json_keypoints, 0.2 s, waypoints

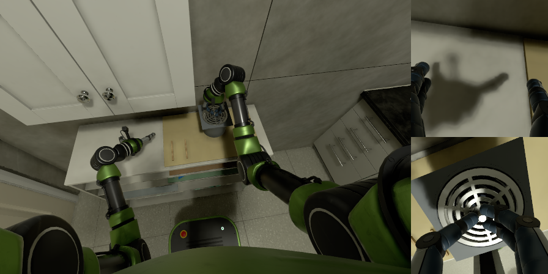R 624 -119 941, 1 -6 -100, -21 -98 6, 3, tips 0 -10 144, 12 9 146, -12 11 146. L 565 264 880, 74 6 -67, 8 -100 0, 126, tips 0 75 145, 12 -74 147, -12 -74 147. Camera 101 -8 1605, 51 -7 -86, -13 -99 0
{"right": {"points": [622.6, -111.1, 1060.8, 626.1, -107.5, 940.4, 621.4, -130.1, 941.8], "thumb": [0.0, -10.3, 144.1], "index": [11.5, 8.8, 145.6], "middle": [-11.5, 10.8, 145.9]}, "left": {"points": [476.7, 256.9, 960.4, 571.5, 191.6, 879.9, 559.2, 337.2, 879.9], "thumb": [0.0, 75.2, 145.4], "index": [11.5, -74.1, 146.5], "middle": [-11.5, -74.1, 146.5]}}

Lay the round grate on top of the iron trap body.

{"right": {"points": [622.6, -111.0, 1062.1, 630.4, -87.5, 940.4, 617.1, -150.1, 944.3], "thumb": [0.0, -34.8, 145.2], "index": [11.5, 31.9, 146.7], "middle": [-11.5, 30.2, 146.5]}, "left": {"points": [476.6, 256.9, 960.5, 571.4, 191.6, 880.0, 559.1, 337.2, 880.0]}}
